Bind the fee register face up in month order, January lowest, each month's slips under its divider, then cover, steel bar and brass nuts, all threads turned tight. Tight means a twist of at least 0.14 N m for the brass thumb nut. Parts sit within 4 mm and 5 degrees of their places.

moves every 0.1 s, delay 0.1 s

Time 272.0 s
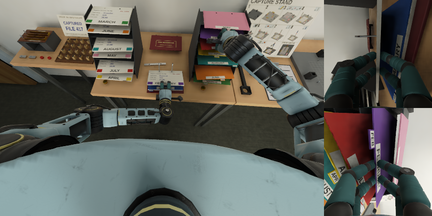C567 R573598382516546587508411545000t519492630i519506630m481506630r481492630e608579272 L504642348502526597500597474004t519510630i519490630m481489630r481510631e431604281 E504567

R501497475515498498500 L500500498493500501500i500498500m500498500
R501497468520497497500 L500499493
R500497464522497497500 L499498488
R499497457521496497500e517498461 L499497481
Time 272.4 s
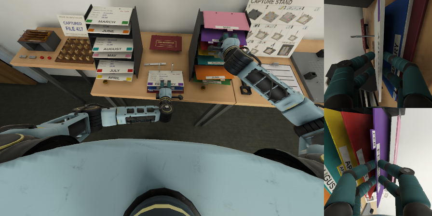C567 R574597375515532594506405531000t519493630i519506630m481507630r481493630e613580263 L504642347502534594499594466011t519514630i519487630m481486630r481514631e431604281 E504567

R499496451519495497500 L497496479r500499499
R499496446516495498500 L490490483500500500500
R494497446513495498500t500515492r500522487 L481482493499501500500r500500499
R476499458509496499500 L469473509498501500500t500501500i500498500m500499500r500502500e466485507
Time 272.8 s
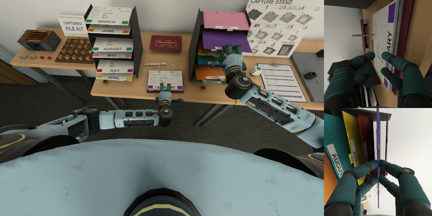C567 R574596359510509599501400509000t519494629i519507630m481507630r481494629e619578249 L503641341502535594499594465011t519514630i519487630m481486630r481514630e428605280 E504567

R456501472t500514493i500475484m500475484 L458468523497501500500i500498501m500498501r500502501e459477510
R439502488503499500500 L452466533496500500500t500502501i500497501r500502501e456472510
R432501496 L449466537496500500500m500498501e456469508
R430499498501499500500 L449466537496500500500e458467505
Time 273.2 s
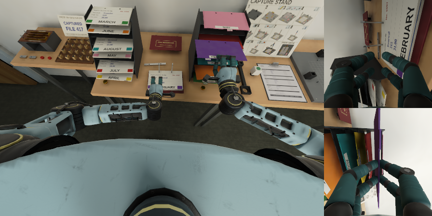C567 R562596348507502600500400502000t519495629i519507631m481507631r481495629e617583246 L491631347503538592498592462014t519515630i519485631m481485631r481516631e415598282 E504567

R429497496501498500500 L450465537496501500500m500499500e459465503
R430497493501498500500 L450464536495501500500e462464500
R431501491502498500500 L449464535495501500500e465463498
R434510491502498500500 L449464534495501500500
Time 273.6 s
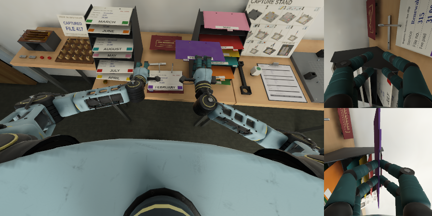C567 R538596347506501600501400501000t519495629i519507631m481507631r481495629e601599254 L474619360504543590498590457016t519516631i519484631m481484631r481516631e401586283 E504567

R437522492501497500500e451523513 L449464534495501500500
R445537495e456517509 L449463533495501500500
R454547498501498500500t500513494m500474484r500521489 L449463533496501501500
R465552501 L449463533497501501500
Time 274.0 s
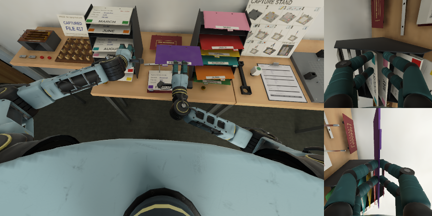C567 R516602345504499600500400499000t519495629i519507631m481507631r481495629e584608259 L456607372505549587497587451016t519516631i519484631m481484631r481516631e390574281 E504567

R474551502 L450464533497501500500
R483542502 L454466534
R491530501 L461470534498500500500
R497516500499499500500 L473478528
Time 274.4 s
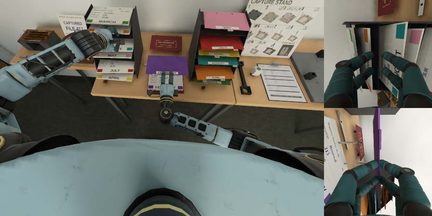C567 R505619346503498600500400498000t519495629i519507631m481507631r481495629e573611259 L439596384506552585496585448016t519516631i519484631m481484631r481516631e385565279 E504567

L484486521
L493493511
Ri500474483m500474483r500520488 L497496504
hold
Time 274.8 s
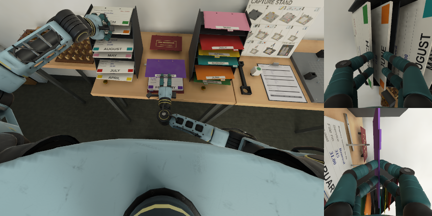C567 R504624346503499600500400499000t519495629i519507631m481507631r481495629e571612259 L431590392506554584496584447016t519516631i519484631m481484631r481516631e386563281 E504567

R501500499
hold
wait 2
R502499499 L502499499
R503499499 L503499498
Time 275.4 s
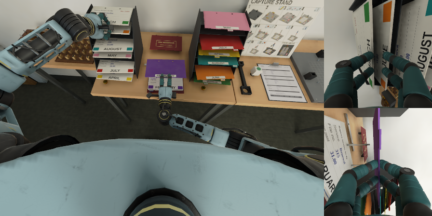C567 R504624346503499600500400499000t519495629i519507630m481507631r481495629e571612259 L431590393506553584496585447016t519516631i519484631m481484631r481516631e386563282 E504567

hold
hold
L502499499
hold
Rt500512494i500474482m500473482r500519489
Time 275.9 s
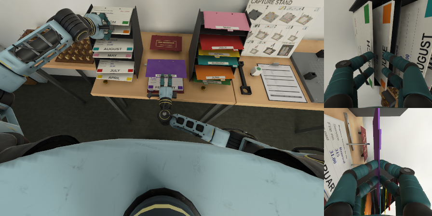C567 R505624346503499600500400499000t519495629i519507630m481507631r481495629e572611259 L431590393506553584496585447016t519516631i519484631m481484631r481516631e387563282 E504567

R501501499501500500500
R501504498502499500500
R501507498
R502509498502499500500
R502509498
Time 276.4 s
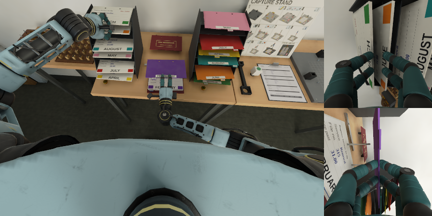C567 R505625346502497600500400497000t519495629i519507630m481507631r481495629e572611259 L431590393506553584496585447016t519516631i519484631m481484631r481516631e387563282 E504567

R501508498
R501508499
R500508499499500500500
R501507499498500500500
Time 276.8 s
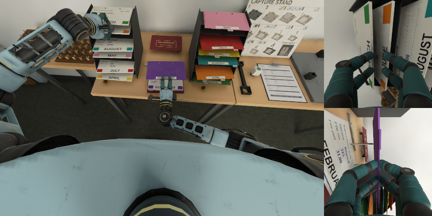C567 R505628346501496600500400496000t519495629i519507630m481507631r481495629e571612259 L431590393506553584496585447016t519516631i519484631m481484631r481516631e387563282 E504567

hold
R501502499
hold
hold
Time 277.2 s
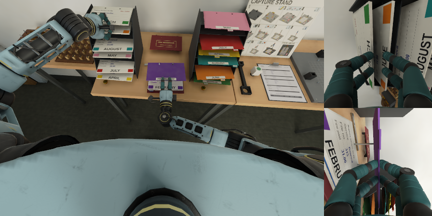C567 R505630346501498600500400498000t519495629i519507630m481507631r481495629e571612258 L431590393506553584496585447016t519516631i519484631m481484631r481516631e387563282 E504567

Rt500511495i500473482r500519490
L501499500
R500502498498501500500 L501499503
R500506498497501500500 L501499508
R500509499495501501500e498500502 L502499512
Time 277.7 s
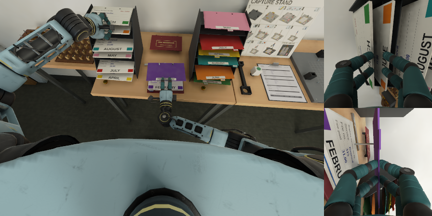C567 R505631346502499600500400499000t519494629i519507630m481507631r481495629e571612258 L431590393506553584496585447016t519516631i519484631m481484631r481516631e387563282 E504567

R501511499494500501500 L501499514
R501512500493500501500 L502499515
R501513500493500500500 L502499515501500500500e509499511
R501513500493500500500 L502499513
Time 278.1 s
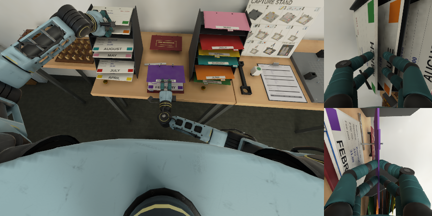C567 R505634345502505600501400505000t519494630i519507630m481507631r481494629e570612258 L432590398506554584496584447016t519516631i519484631m481484631r481516631e390564285 E504567

R501512500493500500500 L501499510t500494500i500505500m500505500r500496500
R501511500494500500500
R501508500495500500500 Lt500494500i500505500m500505500r500496500
Ri500473481m500472481 Lt500494500i500505500m500505500r500495500
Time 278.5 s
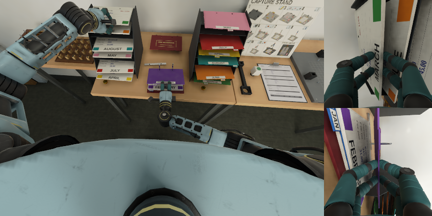C567 R505639346502513599500401513000t519494630i519507630m481507631r481494629e570612258 L432590402506553585496585447009t519513631i519487631m481486631r481514631e392563288 E504567

Lt500499500i500499500m500501500
Lt500498499i500501499m500502499r500499500
Lt500492496i500511495m500511495r500492496
Lt500486493i500521490m500521490r500482491
Lt500481490i500528485m500528484r500474485
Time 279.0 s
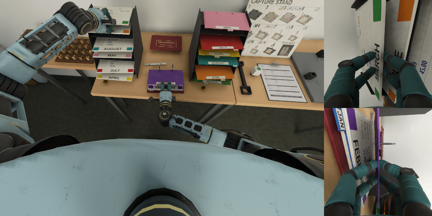C567 R505640346502516599500401516000t519494630i519507630m481507631r481494630e570612258 L432590402506553585496585447006t519510631i519488631m481488631r481511631e392563288 E504567

Li500526486m500526485r500476486
Rt500507498i500482490m500482490r500512495 L501499497501500500500m500525486
R501500499498500500500t500501500i500497499m500497499r500502500 L500499494502500500500r500476486
R501501499496500500500t500498500i500502500m500502500r500498500 L499499489506500499500i500524487
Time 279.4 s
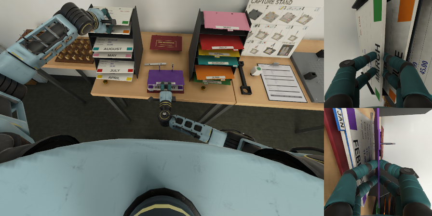C567 R505640346502516599500401516000t519494630i519507630m481507631r481494630e570612258 L432590402506552585496586449002t519509631i519491630m481491630r481509630e392563288 E504567

R501502499493500500500t500496500i500504500m500504500r500496500 L499499481511500499500
R501502499491500501500t500496499i500504499m500504499r500496499 L499499474517500499500
R500502500490500501500t500497500 L499498469520500499500
R501502500491500500500r500498500 L499497466522500498500
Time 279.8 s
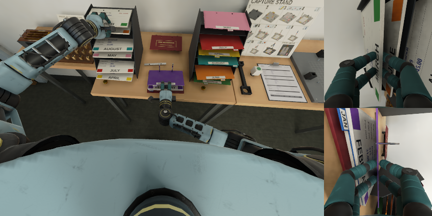C567 R505641346502525597501403525005t519490630i519511630m481511631r481490630e570612258 L431589396506539592497592461001t519508630i519491630m481491630r481508630e387565282 E504567

R500501500492500500500 L499497461523500498500t500484492i500525486r500478488
R501501497494500500500 L498497455521501498500
R501499492 L498497449518501499500t500486493i500526485m500526485r500480489
R501498486 L501496446514501499500
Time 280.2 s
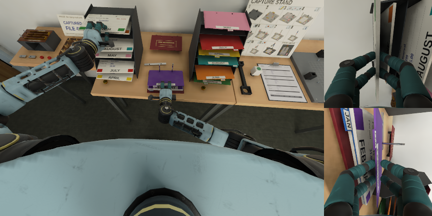C567 R505642346502534594501406534007t519489630i519512630m481513630r481489630e570612258 L430588383507514599499599486000t519506629i519490631m481490631r481506629e381569269 E504567

R500498480 L508497446511500499500i500527484m500527484r500482490
R503497478 L520498450508500499500
R510495479501501500500 L537500457506499499500t500489495i500529483m500528483e502508498
R524494483502501500500t500499500i500501500m500501500r500499500e523497490 L552502465504499500500e511528510
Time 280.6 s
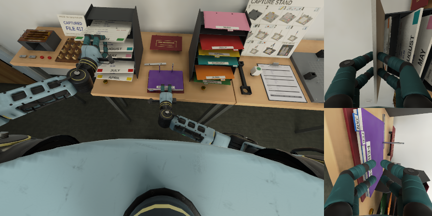C567 R506641340502534594501406534008t519489630i519513630m481513630r481489630e572613255 L433588365508503600500600497000t519505628i519489631m481489631r481505628e377564259 E504567

R541493490503502500500t500498501i500501501r500498501e536492490 L563505472503499500500e522545518
R555493497504502500500t500497501e545488490 L567508477503499500500e531556521
R563490502504503500500i500501501m500501501r500498501e548483490 L567512481503499500500e540559520
R565486504505503500500 L566518483504499500500i500529482r500484492e547557518
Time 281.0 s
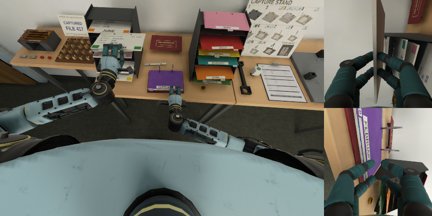C567 R519639337504531595502405531011t519487631i519514631m481513630r481487631e583611251 L454590356506499600500600501000t519505629i519489631m481489631r481505628e383577264 E504567

R565481504505503499500 L563524485504499500500e552553515
R565482503505503499500r500499500 L562530487504499500500e554547512
R566488500505504499500 L559535489503499500500e555540508
R566498498505504500500 L558538489503499500500e555534506
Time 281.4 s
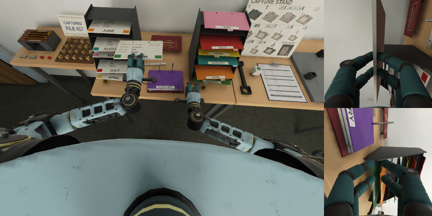C567 R542633338507527596502404526012t519486631i519514631m481514631r481486631e600602247 L475599351504495600500600505000t519505629i519489631m481489631r481505628e399596269 E504567

R565510497505503500500 L557539490t500490496i500529481m500529482e555528504
R561519498504502500500 L554540490502500500500e554523502
R556524502503502499500 L549539491e550517500
R546523505 L540536493501500500500e543512499
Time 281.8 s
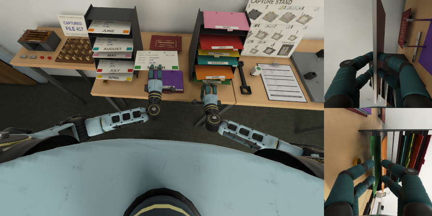C567 R564637338510522597503402521012t519486631i519514631m481514631r481486631e611592242 L495612348502492600500600508000t519505629i519490631m481490631r481505628e418607271 E504567

R532517508 L527528495r500485493e531507499
R519510508 L515519497
L506510498
hold
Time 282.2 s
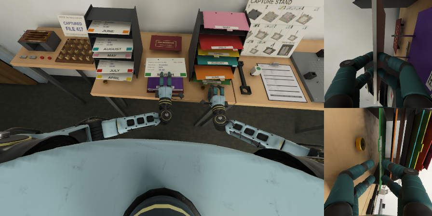C567 R575643341511521597502402520012t519486631i519514631m481514631r481486631e613589241 L504622347502491600500600509000t519505629i519490631m481490631r481505628e431610271 E504567

hold
Li500530480m500529481
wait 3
R498499499 L497499499
R497499499
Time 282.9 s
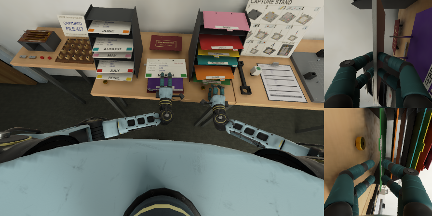C567 R575643341511521597503402521012t519486631i519514631m481514631r481486631e613589242 L505623347502492600500600508000t519505629i519490631m481490631r481505628e432610271 E504567

L497499499
Lt500491496i500530479r500486493
hold
hold
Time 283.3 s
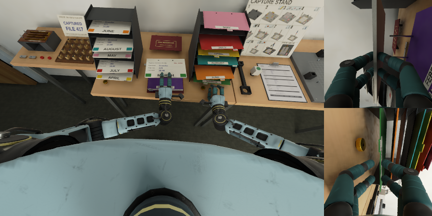C567 R575643341511521597503402521012t519486631i519514631m481514631r481486631e613590242 L504623347502492600500600508000t519506629i519490631m481490631r481506628e431610270 E504567

L499503500501500499500
L499507501502501499500
L500510502502501500500
L500511502502501500500
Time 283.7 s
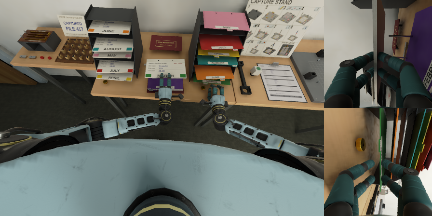C567 R575643341511521597503402521012t519486631i519514631m481514631r481486631e613590242 L504624347503490599501600510000t519506629i519490631m481490631r481506628e431610270 E504567

L500510501
L499508499t500491497i500530479m500529480r500486494
L499508499
L499508499499500500500
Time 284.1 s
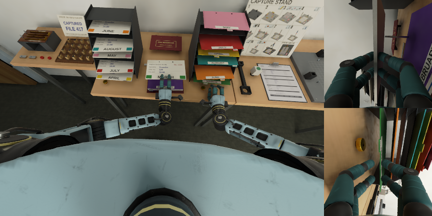C567 R575643341511521597503402521012t519486631i519514631m481514631r481486631e613590242 L504628348503489599500599511000t519506629i519490631m481490631r481506628e433611271 E504567

L499509499
L499508499498500500500
L499505499
L499502499
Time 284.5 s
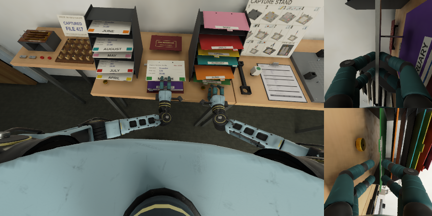C567 R575643341511521597503402521012t519486631i519514631m481514631r481486631e613590242 L504631348503491600500600509000t519507630i519491630m481491630r481507629e434611270 E504567

Lt500488495i500528481m500527482r500484493
hold
hold
L499493499498500500500
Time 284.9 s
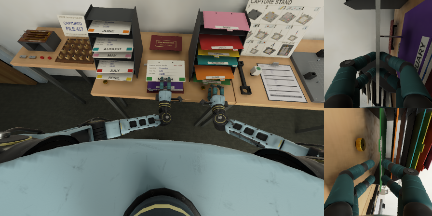C567 R575643341511521597503402521012t519486631i519514631m481514631r481486631e613590242 L504631348503491600500600508000t519508630i519492630m481492630r481508630e434611270 E504567

L500486498496500500500r500482492
L500481498494500500500
L499481498494500500500
L499486499
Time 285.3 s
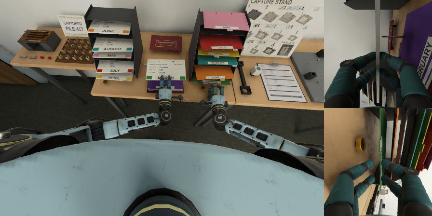C567 R575643341511521597503402521012t519486631i519514631m481514631r481486631e613590242 L504627347503497600500600503000t519508630i519492630m481492630r481508630e432611270 E504567

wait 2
L499499499
hold
L499500499
L499504499
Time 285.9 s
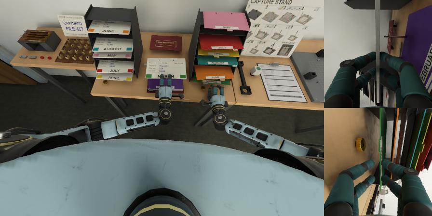C567 R575643341511521597503402521012t519486631i519514631m481514631r481486631e613590242 L504625347503499600500600501000t519508630i519492630m481492630r481508630e431611269 E504567

L499508499500499501500
L499510498
L499510498
L499509499
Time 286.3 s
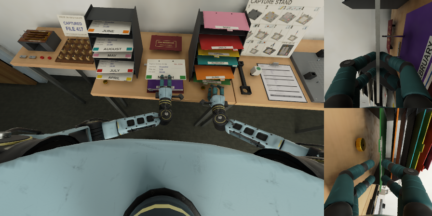C567 R575643341511521597503402521012t519486631i519514631m481514631r481486631e613590242 L504627347503500600499600500000t519508630i519492630m481492630r481508630e432611269 E504567

L499509499m500526483r500481491
L499509499499500500500e502500503
L499509498
L499507499
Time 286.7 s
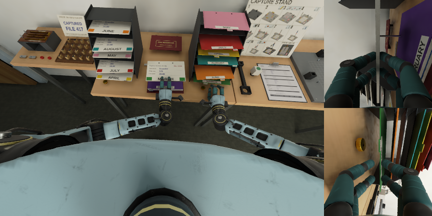C567 R575643341511521597503402521012t519486631i519514631m481514631r481486631e613590242 L504631347502500600499600500000t519508630i519492630m481492630r481508630e433611269 E504567

L499503499499500500500
hold
hold
hold
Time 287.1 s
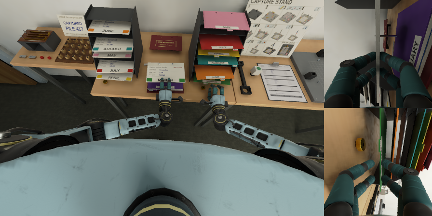C567 R575643341511521597503402521012t519486631i519514631m481514631r481486631e613590242 L504632347502501600499600499000t519508630i519492630m481492630r481508630e433611269 E504567

R500499503 L499501499499500500500
R500499508 L499504500497500500500
R501499512 L499506500495500500500
R501498515 L499507500493500500500
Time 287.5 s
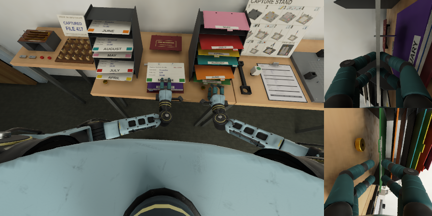C567 R575643342511521597503402521012t519486631i519514631m481514631r481486631e613590242 L504633347502503600499600497000t519508630i519492630m481492630r481508630e433611269 E504567

R501498516 L499507500492500500500
R501499516 L499508500492500500500
R501499514 L499508500492500500500
R501499512t500505500i500495500m500494500r500505500 L500508500492500500500
